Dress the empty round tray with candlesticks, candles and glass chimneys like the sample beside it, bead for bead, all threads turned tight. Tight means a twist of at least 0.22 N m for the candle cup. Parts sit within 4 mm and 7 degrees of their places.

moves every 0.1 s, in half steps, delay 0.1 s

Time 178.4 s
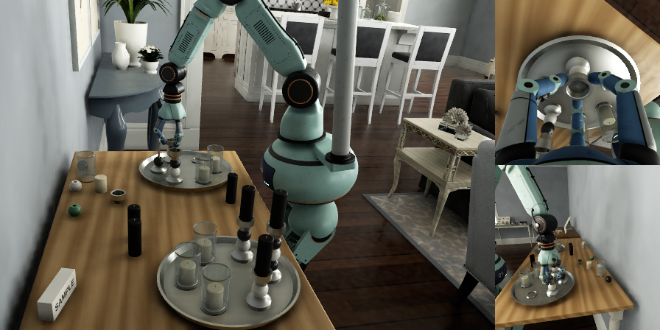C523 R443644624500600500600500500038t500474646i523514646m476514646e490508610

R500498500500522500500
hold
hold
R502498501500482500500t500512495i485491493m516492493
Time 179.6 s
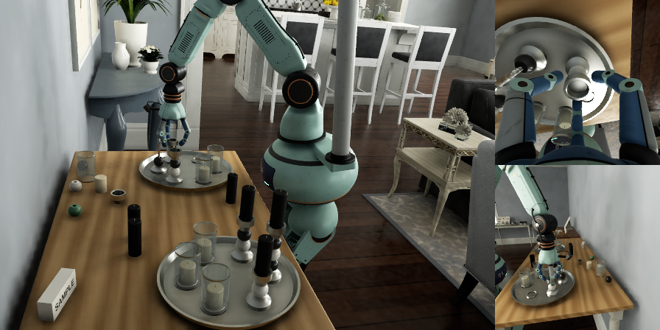C523 R443644624500600500540500591052t500466646i529517646m470517646e490508610

R500500500500396500500
R500500500500394500500
R500500500500396500500
R500500500498396499500
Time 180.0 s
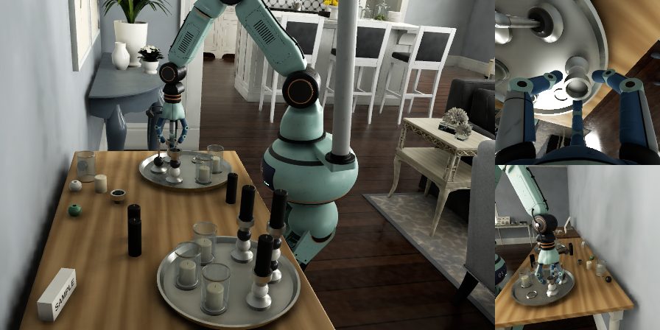C523 R443644624500600500464500593052t500466646i529517646m471517646e490508610

R500500500498396499500
R500500500500398500500
R500500500500398500500
R500500500500396500500
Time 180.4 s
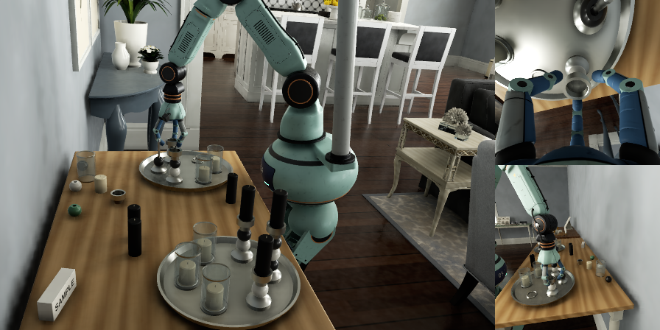C523 R443644623500600500408500540052t500466646i529517646m471517646e490508610

R500500500500396500500
R500500500500396500500
R500500500500396500500
R500500500500396500500
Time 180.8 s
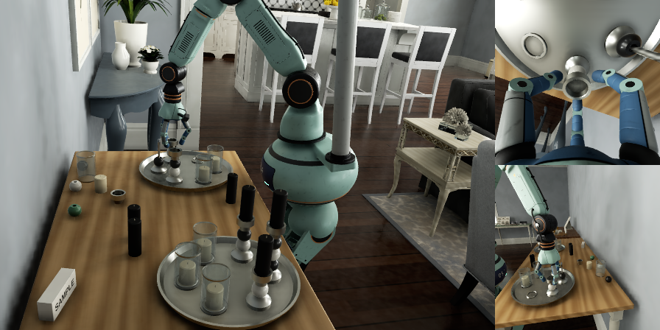C523 R443644624500600500407500464052t500466646i529517646m471517646e490508610

R500500500501398498500
R500500500501396498500
R500500500498396499500
R500500500498396499500
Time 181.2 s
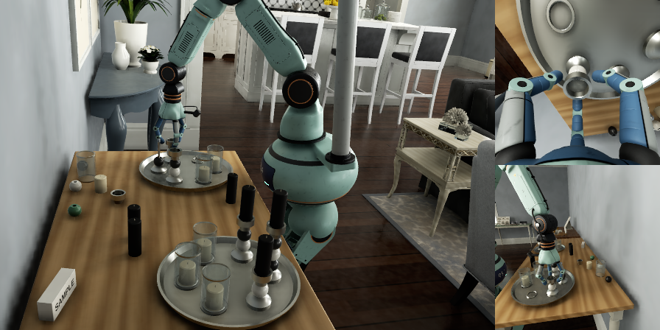C523 R443644624500600500460500408052t500466646i530517646m471517646e490508610

R500500500500398500500
R500500500500398500500
R500500500500396500500
R500500500500396500500
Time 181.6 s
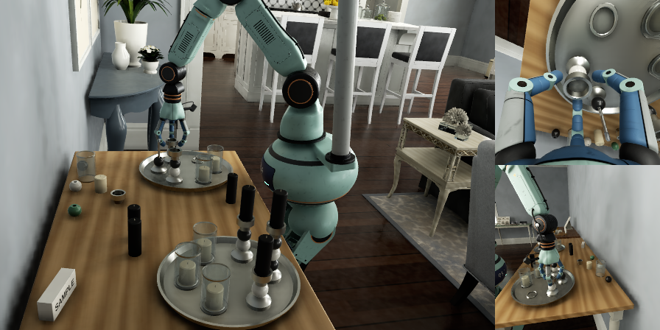C523 R443644624500600500536500407052t500466646i530517646m471517646e490508610

R500500500500400500500
R500500500500414500500
R500500500500436500500t500505500i495497500m505497500
R500500500500470500500t500511500i490494500m510494500
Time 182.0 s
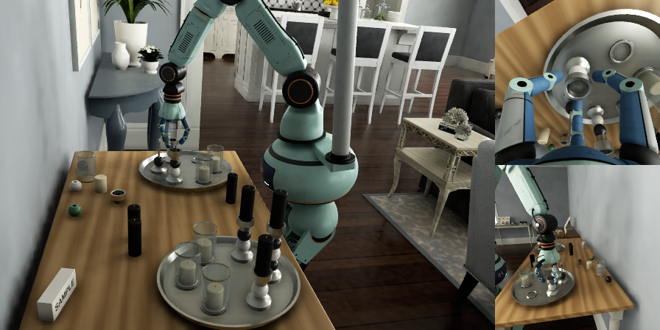C523 R443644624500600500585500447050t500467646i529517646m471517646e490508610

R500500500500510500500t500511500i490494500
R500500500500556500500t500503500i498499500m502499500
R500500500500592500500t500503498i493497497m505497497
R500502500500606500500t500509495i485493493m513492493
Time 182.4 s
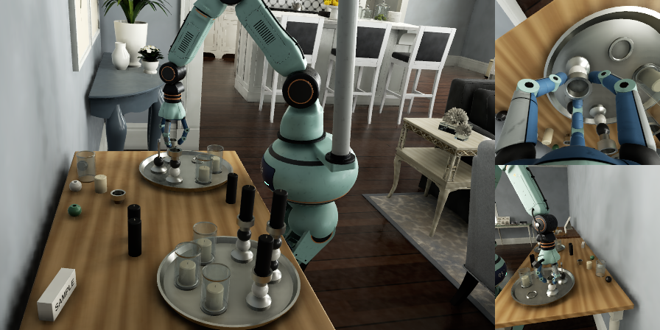C523 R443644624500600500561500421039t500473647i525513647m476514647e490508610

R500500500500610500500t500515493i479489489m519488490
R500500500500608500500i480490490
R500500500502610501500
R500498500502610501500
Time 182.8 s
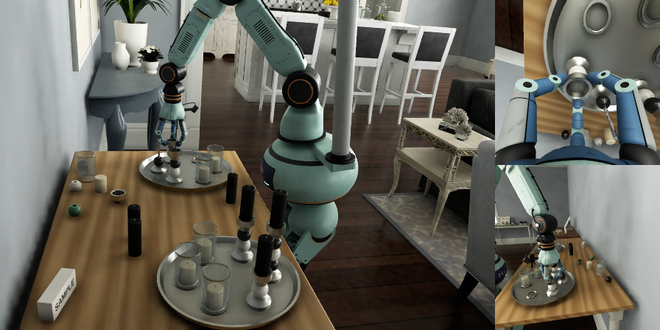C523 R443644624500600500483500401037t500474646i523513646m477513646e490508610

R500498500500610500500
R500498500500610500500i481491491
R500498500500610500500
R500498500502608501500
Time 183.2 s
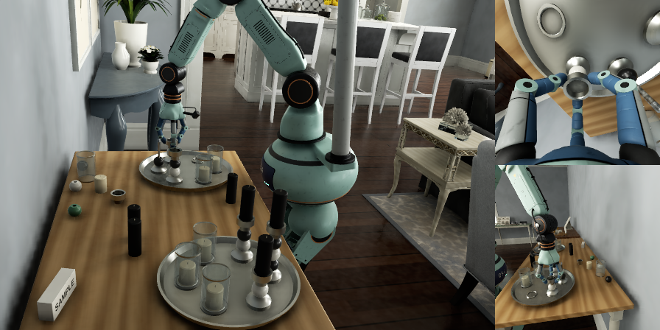C523 R443644624500600500416500446037t500474646i523513646m477513646e490508610

R500498500502610501500
R498498499500612500500
R498498499500610500500
R500498500500610500500
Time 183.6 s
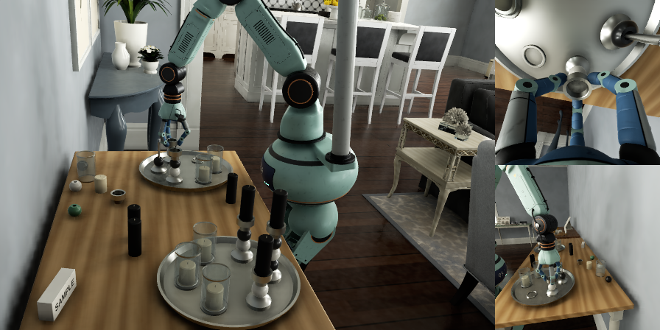C523 R443644624501600500403501525037t500474646i523513646m477513646e490509610

R500498500502610501500
R500498500502610501500
R500498500500608500500
R500498500500610500500
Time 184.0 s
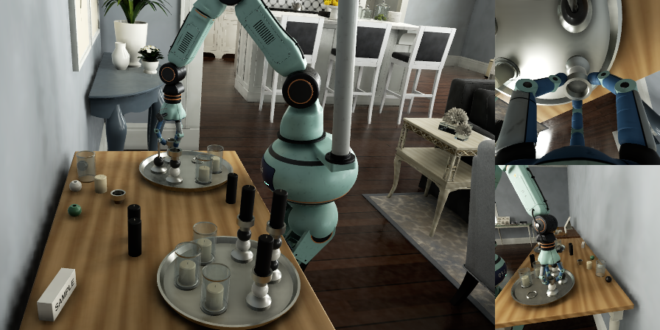C523 R443644624500600500453500588037t500474646i523513646m477513646e490509610

R500498500502610501500
R500498500502610501500
R500498500500610500500
R500500500500608500500
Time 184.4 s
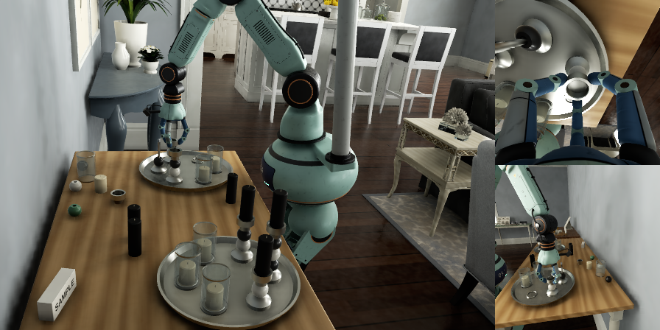C523 R443644624500600500534500594037t500474646i523513646m477513646e490509610

R500500500502608501500
R500498500502610501500
R500498500500608500500
R500500500500610500500
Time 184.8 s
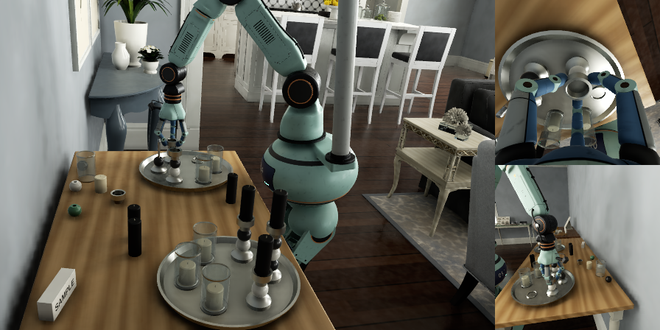C523 R443644624500600500592500540037t500474646i523513646m477513646e490509610

R500498500500604500500
R500498500500564500500
hold
hold
